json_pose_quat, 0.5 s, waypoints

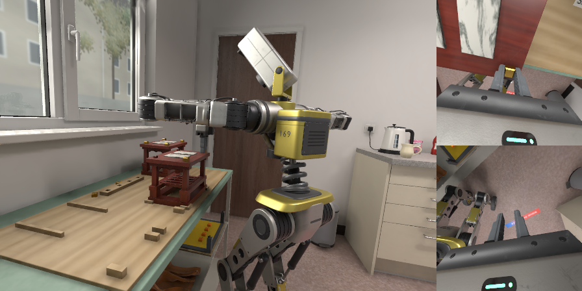R 300 -341 241, 0 1 -100, 42 -91 -1, 22. L 326 190 204, 0 0 -100, 71 -71 0, 20. Base. Camera -543 641 357, 85 -52 -13, -52 -85 5
{"right": {"position": [0.300, -0.341, 0.241], "rotation": [0.003, -0.976, -0.217, -0.001], "gripper": 0.022}, "left": {"position": [0.326, 0.190, 0.204], "rotation": [0.001, 0.924, 0.383, 0.002], "gripper": 0.020}, "base": [0.000, 0.000, 0.000]}

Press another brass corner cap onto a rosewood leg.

{"left": {"position": [0.326, 0.190, 0.207], "rotation": [0.002, 0.923, 0.384, -0.006], "gripper": 0.035}}
